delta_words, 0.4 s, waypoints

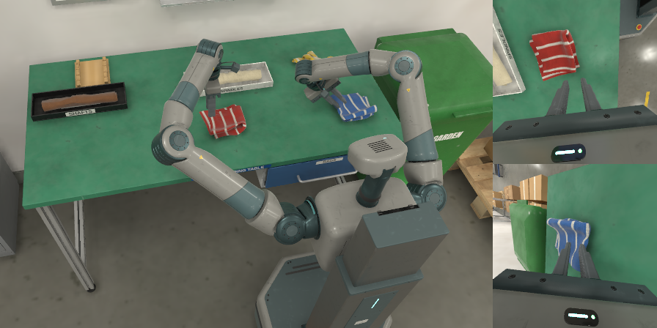R 433 1275 1286, 66 73 17, -71 68 -17, 20. L -71 1186 1138, 0 100 0, 23 0 -97, 29. Base. Camera 2195, 4 80 60, 100 -5 0

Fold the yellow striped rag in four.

R left 13 up 37 away 26 tipnear 2 ccw 1 tipleft 15 open 9 L right 0 B500500500
